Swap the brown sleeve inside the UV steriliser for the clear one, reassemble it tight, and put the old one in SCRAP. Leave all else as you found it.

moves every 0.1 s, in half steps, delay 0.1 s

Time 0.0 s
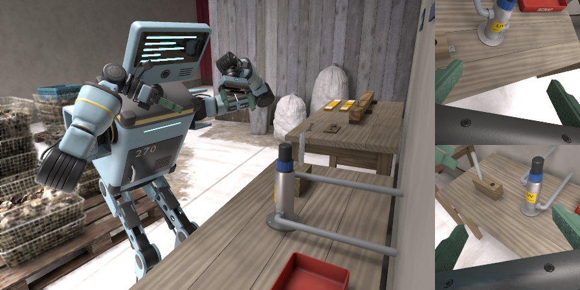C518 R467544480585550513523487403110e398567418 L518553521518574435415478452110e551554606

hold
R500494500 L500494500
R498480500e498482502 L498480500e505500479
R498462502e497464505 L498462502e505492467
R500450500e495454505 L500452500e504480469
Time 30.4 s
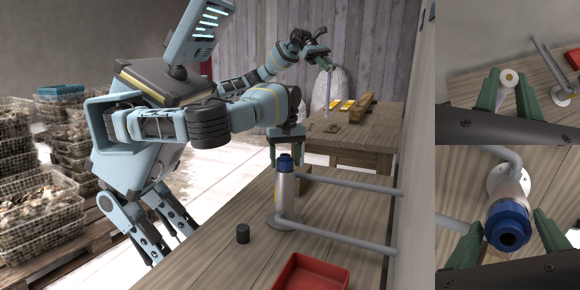C518 R548590464500600500400500496062e493540411 L609523543536557427410500456022e544541622

R500500500500500500460
R500500500500500500460
R500500500500500500490
R500500500500500500490
R502500500500500500490
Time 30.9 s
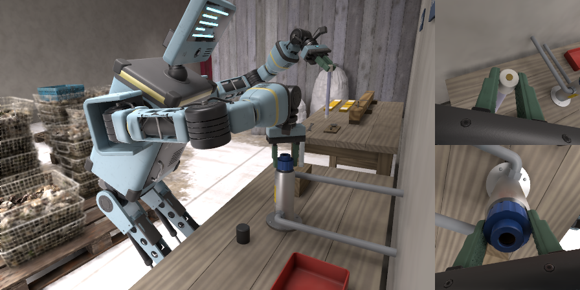C518 R548590464500600500400500496051e493540411 L609523543536557427410500456022e544541622

hold
R502500500500492500500
R500500500500454500500
R500500500500412500500
R502500500498392500500
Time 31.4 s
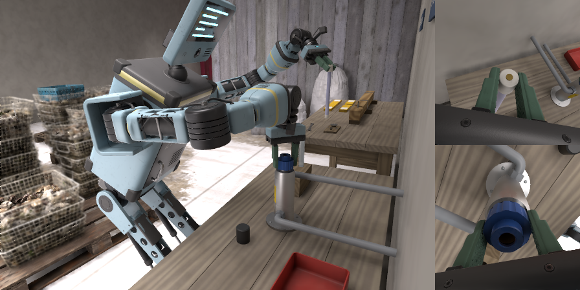C518 R548590464500600500411500454051e492540411 L609523543536557427410500456022e544541622

R502500500498388500500
R502500500498386500500
R502500500498386500500e503496504
R502500500498388500500
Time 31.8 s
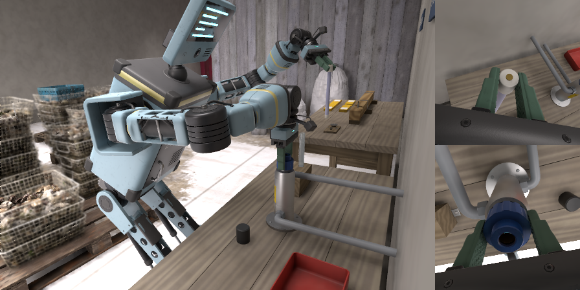C518 R548590464500600501475501403051e492541411 L609523543537557427410500456022e543540622

R502500500496388501500
R502500502496388499500
R502500502496388499500
R502500502496386499500
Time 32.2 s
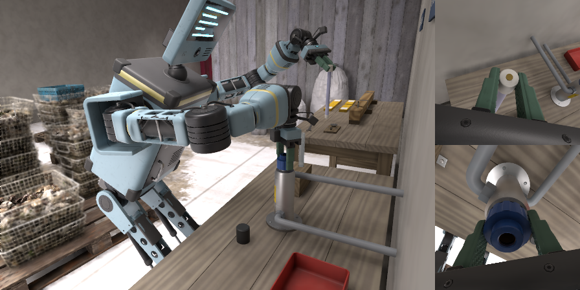C518 R548590464499600501545501411051e492542411 L609523543536557427410500456022e543540622

R502500502496386499500
R502500502496386499500
R502500502496386499500
R502500502497388496500
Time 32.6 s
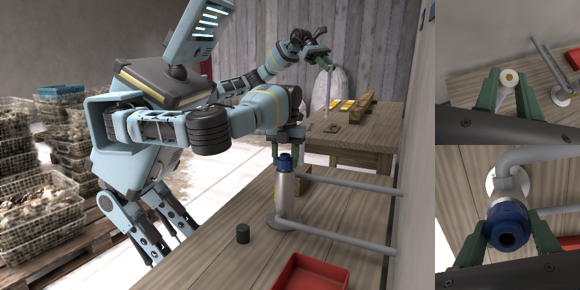C518 R548590464499600501599501484051e493543411 L609523543536557427410500456022e543540622

R500500502497388496500
R500500502497386496500
R501500504498386498500
R501500504500388498500
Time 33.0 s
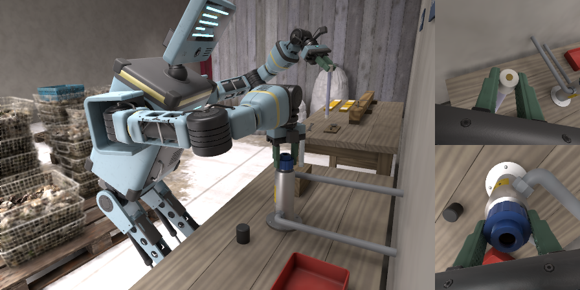C518 R548590464499600500584501554051e493544411 L609523543536557427410500456022e543540622

R500500502500388498500e497498496
R500500502500386498500
R500500502500386498500
R498500502500388500500
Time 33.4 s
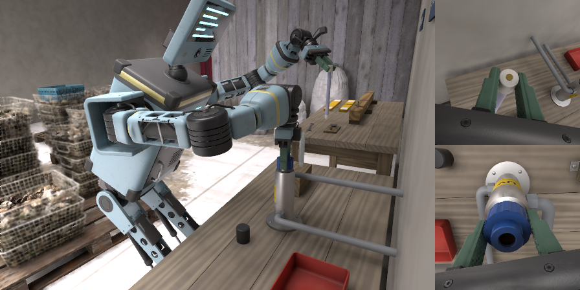C518 R548590464500600500506500600051e493544411 L609523543537557427410500456022e544541622

R498500502500394500514
R498500502500434500500
R500500500500476500500
hold
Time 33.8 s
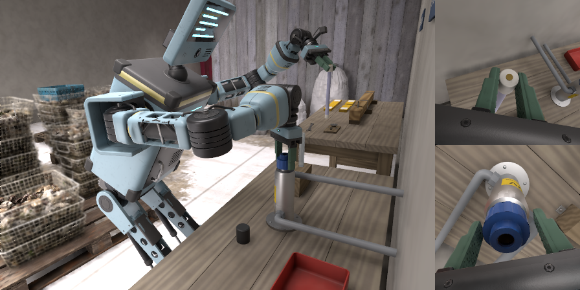C518 R548590464500600500467500594065e493545411 L609523543536557427410500456022e544541622

hold
hold
R500500500500546498500
R500500500500592498500
R500500500500610500500e498494498
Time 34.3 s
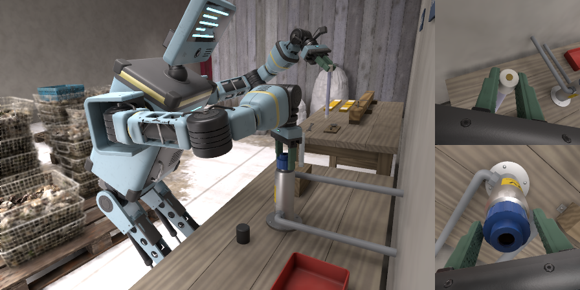C518 R548590464500600500489500599065e493544411 L609523543536557427410500456022e544541622

R500500500502612500500
R500500500502612500500
R500500500502614500500
R500500500502614500500e498492498
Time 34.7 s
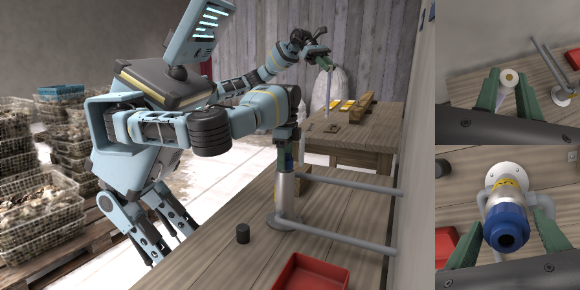C518 R548590464500600500566500575065e493544411 L609523543536557427410500456022e544541622

R500500500500612500500
R500500500500612500500
R500502500502612498500
R500500500502612498500
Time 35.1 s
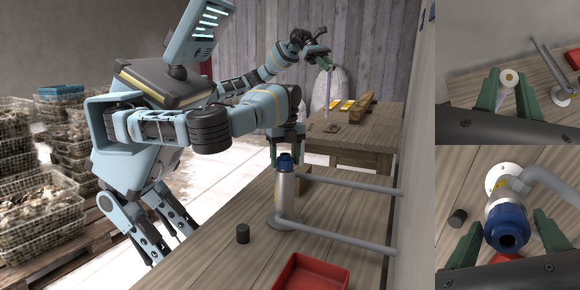C518 R548590464500600500600500491065e493543411 L609523543536557427410500456022e543541622

R500498500502612500500
R500500500500612500500
R500500500500612500500e500488502
R500500500502614500500
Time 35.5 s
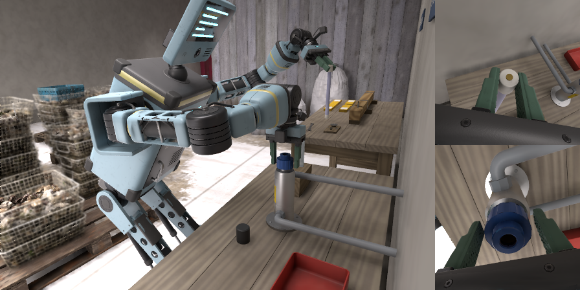C518 R548590464500600500569500427065e493542411 L609523543536557427410500456022e543540622

R500498500502614498500
R500502498500612500500
R500500500500612500500
R500500500502612500500
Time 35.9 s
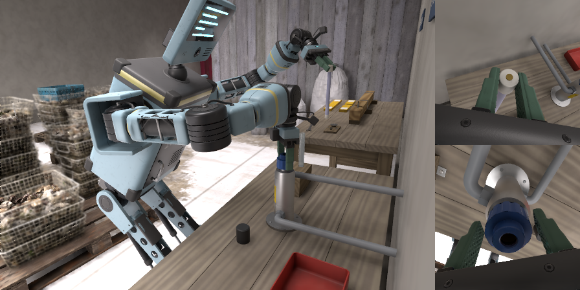C518 R548590464500600500492500400065e493541411 L609523543536557427410500456022e543540622

R500500500502612500500
R500500500502612500500e498490498
R500500500500606500500
R500498500500566500500
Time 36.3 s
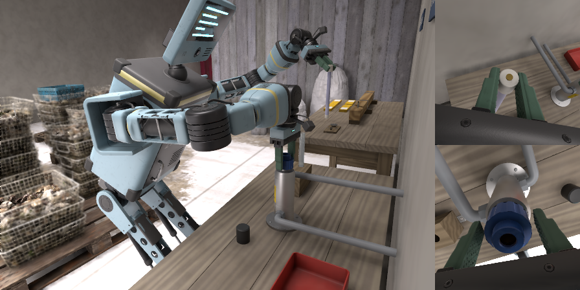C518 R548590464500600500421500439065e493540411 L609523543536557427410500456022e544541622

R500500500500524500500
hold
R500502500500500500460
R500500500500500500460
